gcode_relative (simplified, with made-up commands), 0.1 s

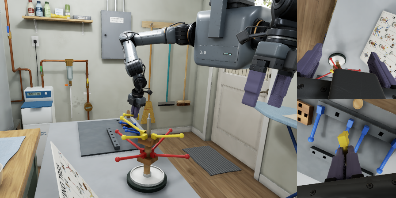R 293 -355 146, -2 -21 -98, -18 96 -20, 8. L 521 413 434, 12 -10 -99, 98 -15 13, 94. Base. Camera 1037 610 550, -64 -73 -24, -76 65 4

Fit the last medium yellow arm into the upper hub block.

T1 G91 G1 X7.5 Y18.3 Z7.4 A-0.1 B-0.2 C10.0 S0.4
